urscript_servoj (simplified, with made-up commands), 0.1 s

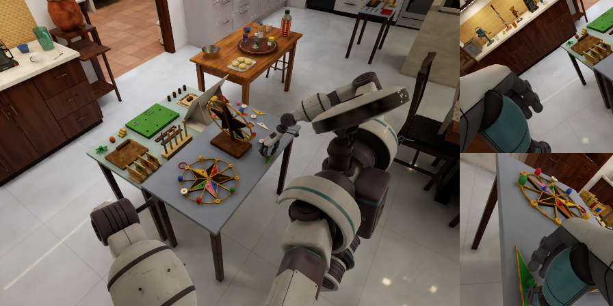R joints 93 77 -120 104 123 -26 -68, 511 -402 837, 3 2 -100, 47 88 3, 24, tips 22 36 153, 34 80 154, 9 80 154. L joints 77 108 -46 118 96 -66 15, 464 582 1334, 4 0 -100, -100 0 -4, 50, tips 21 -23 153, 34 -93 155, 9 -93 155. Torso joints 549. Base. Camera -61 690 2085, 44 -54 -71, -79 -62 -2
right: servoj([1.6284, 1.3521, -2.1004, 1.8159, 2.1423, -0.4471, -1.1811])
right: rq_move(203)
right: set_thumb([0.022, 0.036, 0.153])
right: set_index([0.034, 0.080, 0.154])
right: set_middle([0.009, 0.080, 0.154])
left: servoj([1.3433, 1.8873, -0.8113, 2.0516, 1.6806, -1.1552, 0.2648])
left: rq_move(148)
left: set_thumb([0.021, -0.023, 0.153])
left: set_index([0.034, -0.093, 0.155])
left: set_middle([0.009, -0.093, 0.155])
set_torso([0.549])
set_base([0.000, 0.000, 0.0000])

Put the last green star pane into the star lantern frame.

right: servoj([1.5991, 1.3396, -2.0912, 1.8005, 2.1619, -0.4301, -1.2078])
right: set_thumb([0.022, 0.035, 0.153])
left: rq_move(147)
left: set_thumb([0.021, -0.022, 0.153])
set_base([0.000, 0.000, 0.0001])
